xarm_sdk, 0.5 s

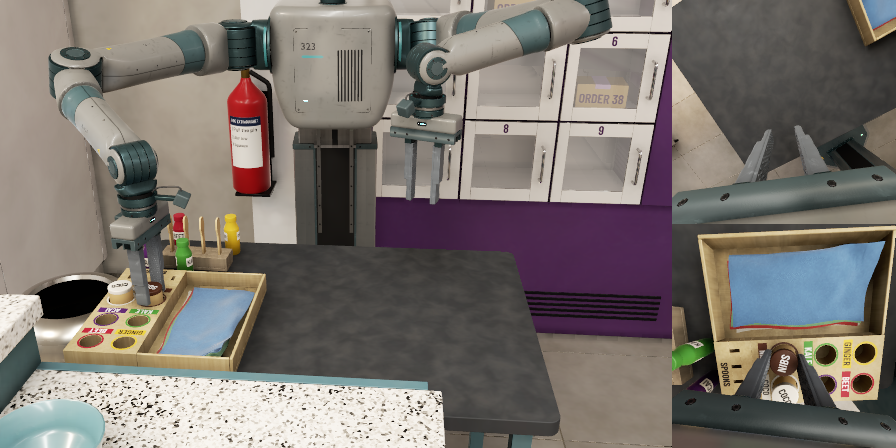R 671 -338 58, 0 1 -100, 96 -26 0, 44. L 529 185 199, 1 -1 -100, -43 -91 0, 38. Base. Camera 1843 41 731, -91 -2 -41, -2 100 -1
right.set_servo_cartesian([670.5, -337.5, 58.1, 179.9, -0.5, 74.7])
right.set_gripper_position(295)
left.set_servo_cartesian([528.8, 185.3, 199.0, 179.9, -0.6, -25.2])
left.set_gripper_position(255)
base.move(0.0, 0.0, 0.0)

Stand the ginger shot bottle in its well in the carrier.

right.set_servo_cartesian([670.1, -337.4, 91.6, 180.0, 0.2, 74.7])
right.set_gripper_position(375)
left.set_servo_cartesian([528.9, 185.2, 199.0, 179.9, -0.6, -25.2])
base.move(-0.1, 0.0, 0.0)
